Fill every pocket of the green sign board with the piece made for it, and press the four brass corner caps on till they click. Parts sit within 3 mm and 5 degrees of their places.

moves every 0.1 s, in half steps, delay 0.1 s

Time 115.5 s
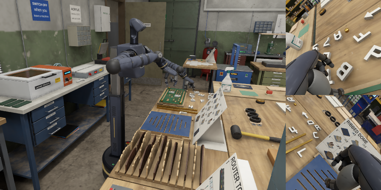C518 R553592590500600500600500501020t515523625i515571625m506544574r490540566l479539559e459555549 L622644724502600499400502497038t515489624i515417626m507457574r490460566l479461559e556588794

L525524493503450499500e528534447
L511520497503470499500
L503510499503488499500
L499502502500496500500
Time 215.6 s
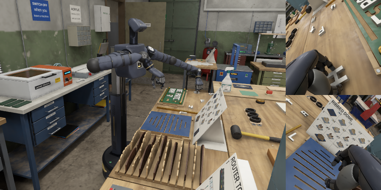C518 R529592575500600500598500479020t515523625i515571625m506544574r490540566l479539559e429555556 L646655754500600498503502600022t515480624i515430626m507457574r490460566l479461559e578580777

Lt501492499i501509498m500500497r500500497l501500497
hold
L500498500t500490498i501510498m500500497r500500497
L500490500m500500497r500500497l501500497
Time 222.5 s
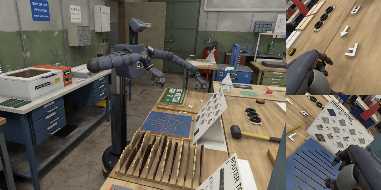C518 R529592575500600500598500479020t515523625i515571625m506544574r490540566l479539559e429555556 L649642720501600498429502570052t515499624i515408626m506457574r490459566l479461560e574571785

L603500566502456501500
L601502565502456501500e533512454
L592506560501460498500e532510452
L580514553502464497500
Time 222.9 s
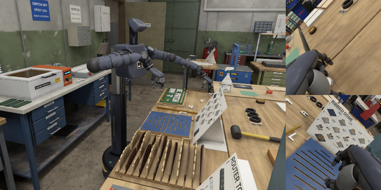C518 R529592575500600500598500479020t515523625i515571625m506544574r490540566l479539559e429555556 L671642734500600498410501543052t515499624i515408626m506457574r490459566l479461560e580573776

L555526536503472499500
L533532519503480499500
L515522506501490498500
hold
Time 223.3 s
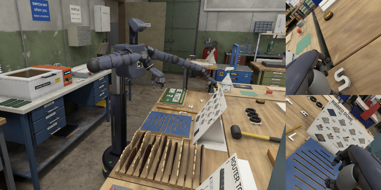C518 R529592575500600500598500479020t515523625i515571625m506544574r490540566l479539559e428555556 L681648741501600499403501525052t515499624i515408626m506457574r490459566l479461560e584577768

L500500500
hold
L500502500t500495500i500503500
L499512497503500499500i500504500
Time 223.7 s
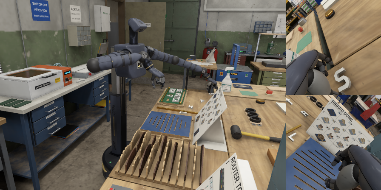C518 R529592575500600500598500479020t515523625i515571625m506544574r490540566l479539559e429555556 L681648742501600499403502525051t515499624i515408626m506457574r490459566l479461560e584577768

L499524497t500495500
L498526499t500495500i500504500
L500522500t500495500i500504500
L500518500t500495500i500504500
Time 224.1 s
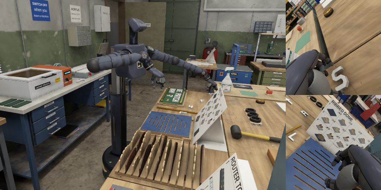C518 R529592575500600500598500479020t515523625i515571625m506544574r490540566l479539559e429555556 L681653741502600500403502525042t514492624i515413626m506457574r490459566l479461560e584580766

L500514500t500496500i500504500
L500508500t500496500i500504500
Li500504500
L500502500t501497500i500504500
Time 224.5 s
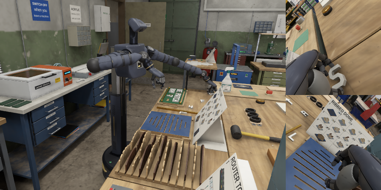C518 R529592575500600500598500479020t515523625i515571625m506544574r490540566l479539559e429555556 L681655741502600500403502525035t514487624i515418626m506457574r490459566l479461560e584581765

Lt501499500i501502500
Lt501494500i501506500m500500498r500500498l500499498
Lt501492499i501508499m500500497r500500497l501500497
Lm500500497l501500497
L500498500t500491499i500509499m500500497r500500497l501500497
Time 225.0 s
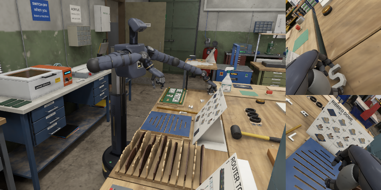C518 R529592575500600500598500479020t515523625i515571625m506544574r490540566l479539559e429555556 L681655741502600500403502525033t515486624i515419625m506457572r490460563l479461557e584581765

L500490500m500500497r500500497
L498478499m500500497l500500498
L494460499m500500497r500500497l500500498
L487444499
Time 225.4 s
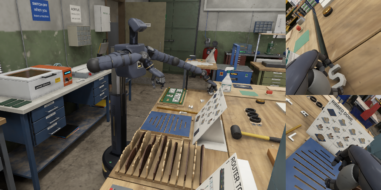C518 R529592575500600500598500479020t515523625i515571625m506544574r490540566l479539559e429555556 L681651741502600500403502525033t515486624i515419625m506457568r490460560l479461554e584578768

L456444496m500500497r500499497l500499498
L424454491
L405472489m500500497l500499498
L397488487
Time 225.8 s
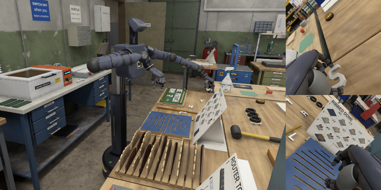C518 R529592575500600500598500479020t515523625i515571625m506544574r490540566l479539559e429555556 L667641739502600500403502525033t515486624i515419625m506456564r490459557l479460552e575570783

L395498486m500499498r500499499l500499499
L396502484
L396502484499502502500
L397502487m500499500r499499499l500499500
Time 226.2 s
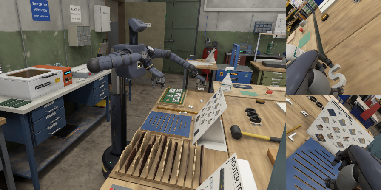C518 R529592575500600500598500479020t515523625i515571625m506544574r490540566l479539559e429555556 L645641736503600500403503525034t515486624i515419625m506456563r490458556l478459551e565564795

L396502488
L394502487
L395502486
L398502485
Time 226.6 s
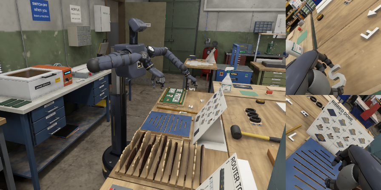C518 R529592575500600500598500479020t515523625i515571625m506544574r490540566l479539559e429555556 L622641733503600500403503525034t515486624i515419625m506455563r490457556l478458551e557557801

L400504486
L401506487501502503500
L412512489
L429520491
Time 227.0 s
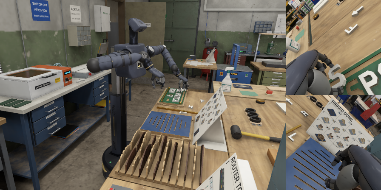C518 R529592575500600500598500479020t515523625i515571625m506544574r490540566l479539559e429555556 L601642731502600500404502526034t515486624i515419625m506455563r490457556l478458551e553553803

L455524495500500500500
L477524496
L491516499
hold
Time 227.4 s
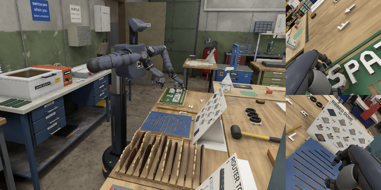C518 R529592575500600500598500479020t515523625i515571625m506544574r490540566l479539559e429555556 L594647730502600500403502526034t515486624i515419625m506455563r490457556l478458551e554555803

hold
L500500500
hold
L500504500499502502500
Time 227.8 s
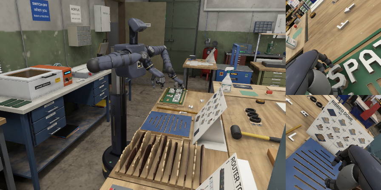C518 R529592575500600500598500479020t515523625i515571625m506544574r490540566l479539559e429555556 L594647730502600500404502526034t515486624i515419625m506455563r490457556l478458551e554555803

L501508503499504502500
L500510504
L499510502
L498510499
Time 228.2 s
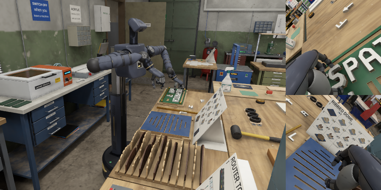C518 R529592575500600500598500479020t515523625i515571625m506544574r490540566l479539559e429555556 L594649730501600500404501528034t515486624i515419625m506455563r490457556l478458551e554555803

L501508498
L500506500
hold
L500500500
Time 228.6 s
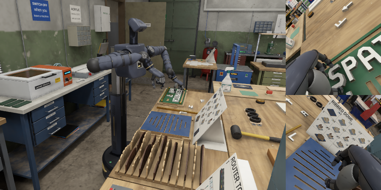C518 R529592575500600500598500479020t515523625i515571625m506544574r490540566l479539559e429555556 L594650730501600500404501528034t515486624i515420625m506455563r490457556l478458551e555556802

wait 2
L500502500t500496500i501504500
Lt500499500i500501500
Lt500501500i500498500
L500498500t500503500i500497500
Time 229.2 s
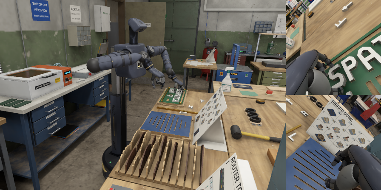C518 R529592575500600500598500479020t515523625i515571625m506544574r490540566l479539559e429555556 L594650730501600500404501528035t515487624i515418625m506455563r490457556l478458551e555556802

L500486500t500504500i500496500
L500474500t500506500i500495500m500501503r500501502l500501501
L500466500i500497500m500501506r501503503l501502505
L500466500m500500506r500502506l500501503
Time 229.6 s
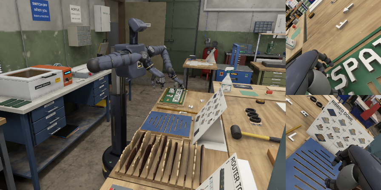C518 R529592575500600500598500479020t515523625i515571625m506544574r490540566l479539559e429555556 L594647730501600500404501528042t514492624i515413625m506455564r490458557l478459552e554554803

Re500498500 L500478500m500500506r500501504l501501505e487494506
Lm500501505r500500503l501501504
Lm500501504r500500502
Lr500500502l500501502
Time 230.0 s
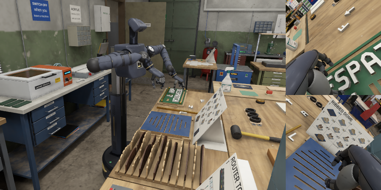C518 R529592575500600500598500479020t515523625i515571625m506544574r490540566l479539559e428554556 L594643730501600500404501528044t515494624i515413625m506457573r490460563l479461558e552553804

L499500497500502500500t500495500i500504500m500500502r500500503l500500502
L492500477500510500500t500488500i500512500m500500501
L486500453500522500500t500488500i500512500
L482498427500534500500t500490500i500512500
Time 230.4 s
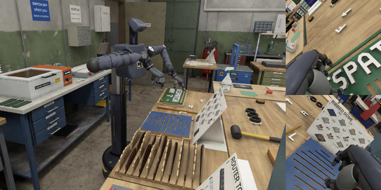C518 R529592575500600500598500479020t515523625i515571625m506544574r490540566l479539559e428554556 L593643725501600500407501536029t515484624i515423625m506457574r490460566l478461560e554555803

L477498408498544499500t500491500i500505500
L470498392498550499500t500493500i500505500
L461498383498554499500t501500500i501505499
L458498381498556499500t502489497i502517496m500500498r500499498l501500498
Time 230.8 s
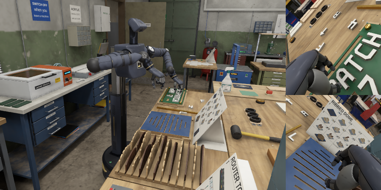C518 R529592575500600500598500479020t515523625i515571625m506544574r490540566l479539559e428554556 L586642703501600498426502567018t515476624i515430625m506457574r490460566l478461560e564566796

L457498383498556499500t500498500i500503500m500499500r500500501l501500500e561552434
L458498384498554499500t501487497i501510497m500500498r500500499l500500498e565544420
L461498383498554499500t500504502i499493502m500500501r500500501l500500501
L461498383497556501500t500504501
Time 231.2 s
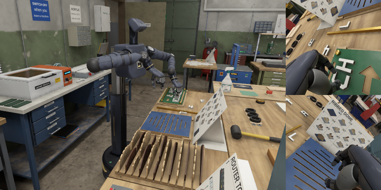C518 R529592575500600500598500479020t515523625i515571625m506544574r490540566l479539559e428554556 L577642677501600497459503591005t516468623i516440623m506457573r490460565l479461559e578576778

L461496383497556501500r500500501
L461498383498556499500
L463498384498554499500e548500377
L467502393497550501500
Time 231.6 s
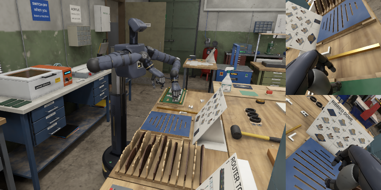C518 R529592575500600500598500479020t515523625i515571625m506544574r490540566l479539559e429554556 L569642654500600496495504600014t515474624i515432625m506456574r490460566l479461560e587580760

L472506405497544501500
L477516431497534501500
L486520457497524501500
L495514481498514499500
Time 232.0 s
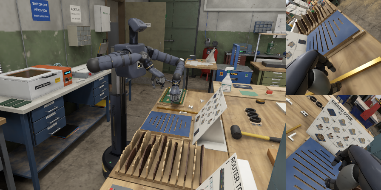C518 R529592575500600500598500479020t515523625i515571625m506544574r490540566l479539559e428554556 L563645635498600495527505596014t515474624i515432626m506456574r490460566l479461560e592579735

hold
L501502503
hold
hold
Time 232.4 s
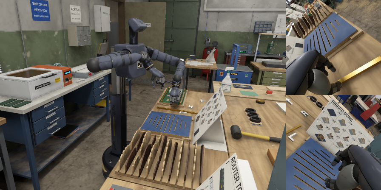C518 R529592575500600500598500479020t515523625i515571625m506544574r490540566l479539559e428554556 L563646634499600495529505595014t515474624i515432626m506456574r490460566l479461560e592579734

hold
L517504494
L535512488
L543520486499500502500
L543524486
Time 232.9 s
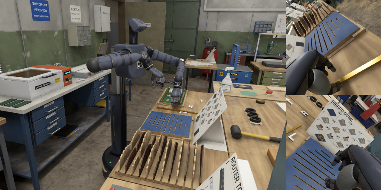C518 R529592575500600500598500479020t515523625i515571625m506544574r490540566l479539559e428554556 L568647633498600495529505596014t515474624i515432626m506456574r490460566l479461560e592580733

L534526489
L520526493e499506490
L508524498
L503518499
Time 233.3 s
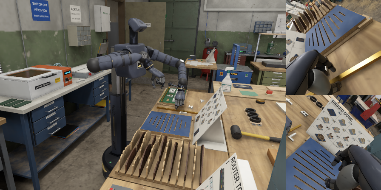C518 R529592575500600500598500479020t515523625i515571625m506544574r490540566l479539559e428554556 L574653631497600495529506596014t515474624i515432626m506456574r490460566l479461560e592581731

L500510500
hold
hold
L499500502
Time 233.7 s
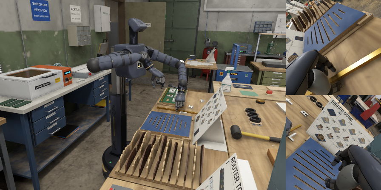C518 R529592575500600500598500479020t515523625i515571625m506544574r490540566l479539559e428555556 L574655631498600495529506595014t515474624i515432626m506456574r490460566l479461560e592582730

hold
hold
L499500502
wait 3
L501502498500498500500t500495500i500505500
hold
Li500506500
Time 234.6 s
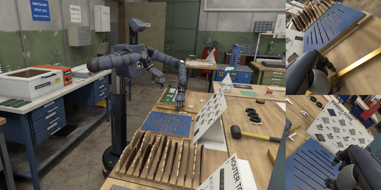C518 R529592575500600500598500479020t515523625i515571625m506544574r490540566l479539559e428555556 L574655631498600495529506596013t515473624i515433626m506456574r490460566l479461560e592582730

Lt499497500i500506500
Lt499497500i500506500
Lt500497500i501506500
Lt500496500i501506500
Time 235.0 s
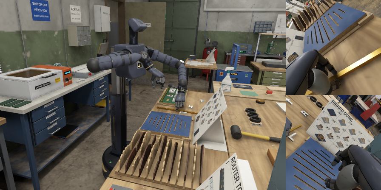C518 R529592575500600500598500479020t515523625i515571625m506544574r490540566l479539559e428555556 L574655631498600495528506596003t515467624i516441626m506456574r490460566l479461560e592582730

L500500500t501500500i500503499
Lt501496499i501507498m500500499r500500499l500500499
Lt501493498i502508497m500500497r500500497l500500497
Li501507497l501500497
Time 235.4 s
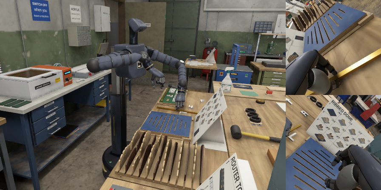C518 R529592575500600500598500479020t515523625i515571625m506544574r490540566l479539559e428555556 L574655630498600495528506596002t515467624i516444626m506456573r490460565l479461559e592582730

Lt500492498i501508497m500500497r500500497
L500488500m500500497r500500497l501499498
L499474502m500500497l500500498
L502452508t501492498m500500497r500500497l500500498
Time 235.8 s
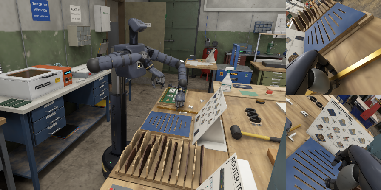C518 R529592575500600500598500479020t515523625i515571625m506544574r490540566l479539559e428555556 L574653631498600495528506596002t515467624i516444626m506456569r490460561l479460555e592581731

L507438520501498498500m500500497l500500498
L516442544500484500500
L523460569500468500500m500500497r500499499l500499498
L525478581500458500500
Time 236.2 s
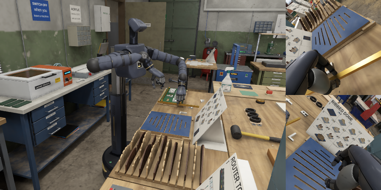C518 R529592575500600500598500479020t515523625i515571625m506544574r490540566l479539559e428555556 L578642640499600495516506598002t515466624i516444626m506456566r490460559l479460553e593575743

L525490581500454500500
L526498579502452501500m500499500r499499499
L527500578502452501500
L526500579500452500500e466502575
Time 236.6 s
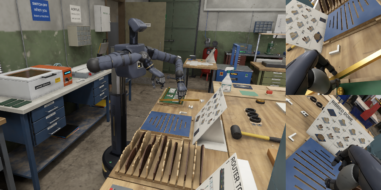C518 R529592575500600500598500479020t515523625i515571625m506544574r490540566l479539559e428555556 L583641655501600495485505599002t515466624i516444626m506455565r490459558l478459552e589576757

L526498579500452500500e465496572
L526498579500452500500e465494565
L526500579500452500500e464490562
L526500579502452501500
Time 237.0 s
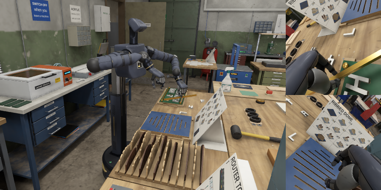C518 R529592575500600500598500479020t515523625i515571625m506544574r490540566l479539559e428555556 L589641675503600495447506585002t515466624i516444626m506455565r490459558l478459552e579575777

L526500579502452501500
L524500578500452500500
L526500579500452500500
L526502579503452499500
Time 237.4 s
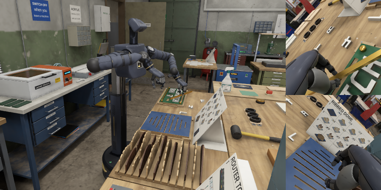C518 R529592575500600500598500479020t515523625i515571625m506544574r490540566l479539559e428555556 L595641692504600496420506560002t515466624i516444626m506455565r490459558l478459552e571571787

L525506577503452499500
L522512566500458500500
L517518554500464500500
L512520535500474500500
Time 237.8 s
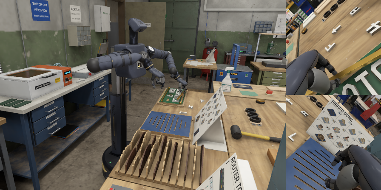C518 R529592575500600500598500479020t515523625i515571625m506544574r490540566l479539559e428555556 L600643707505600498405505532002t515466624i516444626m506455565r490459558l478459552e567569792

L506520517500484500500
L501512505502492501500
hold
L498498499501500498500
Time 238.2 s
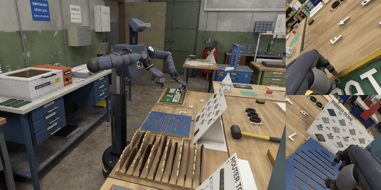C518 R529592575500600500598500479020t515523625i515571625m506544574r490540566l479539559e428555556 L601646709505600498403505524002t515466624i516444626m506455565r490459558l478459552e567570792

hold
L498500499500500500500
hold
L502502497497500501500
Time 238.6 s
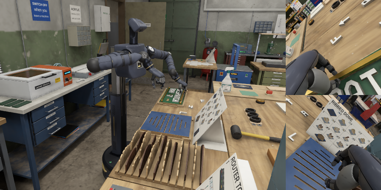C518 R529592575500600500598500479020t515523625i515571625m506544574r490540566l479539559e428555556 L601646709505600499403506524002t515466624i516444626m506455565r490459558l478459552e567570792

L505504496495500501500
L503504499494502503500
L500504500494502503500
L499502502494498503500
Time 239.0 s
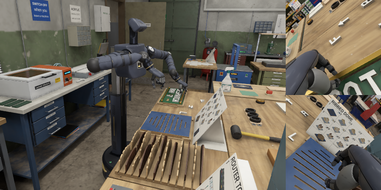C518 R529592575500600500598500479020t515523625i515571625m506544574r490540566l479539559e428555556 L601647709504600495403505525002t515466624i516444626m506455565r490459558l478459552e567570792

L499500502492494502500
L499500502493492500500
L499500502495492501500
L501504503497498501500
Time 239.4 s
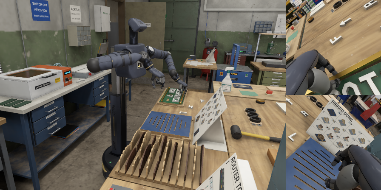C518 R529592575500600500598500479020t515523625i515571625m506544574r490540566l479539559e428555556 L601648709502599489402505520002t515466624i516444626m506455565r490459558l478459552e566569793

L502508504500504500500
L501510503505504499500
L501506503508502498500
L500504500508500498500
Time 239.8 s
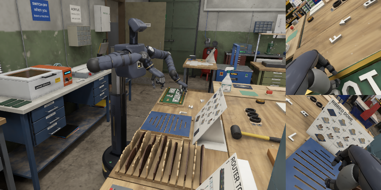C518 R529592575500600500598500479020t515523625i515571625m506544574r490540566l479539559e428555556 L601650710503600492403505522002t515466624i516444626m506455565r490459558l478459552e566570793

L499502497511500497500
hold
hold
Lt501491497i501507498r500499499
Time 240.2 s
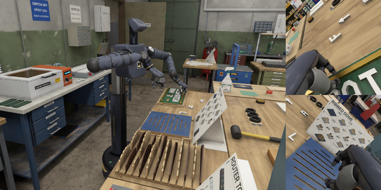C518 R529592575500600500598500479020t515523625i515571625m506544574r490540566l479539559e428555556 L601650709504600497403505522002t515466624i516444626m506455565r490459558l478459552e567572791

hold
hold
L500500500
L501502498
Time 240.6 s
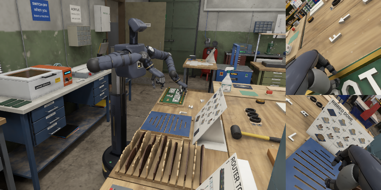C518 R529592575500600500598500479020t515523625i515571625m506544574r490540566l479539559e428555556 L601650709504600497403505522002t515465624i516443626m506455565r490458557l478459552e567572791

hold
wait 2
L501504498t501496499i501504499
Lt500499500i500500501
Lt500501500i500499500
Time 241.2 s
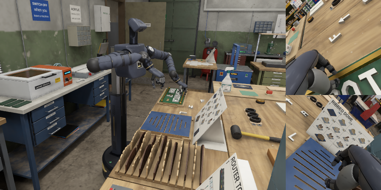C518 R529592575500600500598500479020t515523625i515571625m506544574r490540566l479539559e428554556 L601650709504600497403505522002t514466624i516442626m506455565r490458557l478459552e567572791

L500500500t500503500i499497499
L499490495t500504500i499497499
L498476487502500501500t501507500i499492499m500500502r500500502l500500502
L494468474503500502500m500501505e519498483
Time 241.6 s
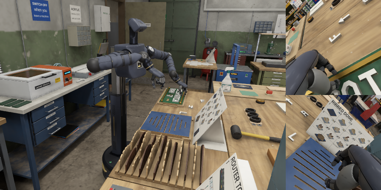C518 R529592575500600500598500479020t515523625i515571625m506544574r490540566l479539559e428555556 L601649708504600497403505522007t514469624i515439626m506455565r490458557l478459552e568572791

L489468459502500504500t501501501i500496500m500500504r500502506l500502505
L489472450504500505500m500501506l501501504
L492480454504500505500t500499500i500501500m500501504r500500503l500500503
L495490472m500501504r500500502l501500502
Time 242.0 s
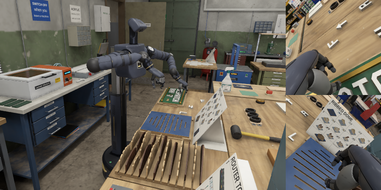C518 R529592575500600500598500479020t515523625i515571625m506544574r490540566l479539559e428555556 L599642700501600500403501522012t515472625i515434626m507456571r490460563l478461557e574575783

L498496492r500500502l500500502
hold
Lr500500501l500500501
Lr500500501
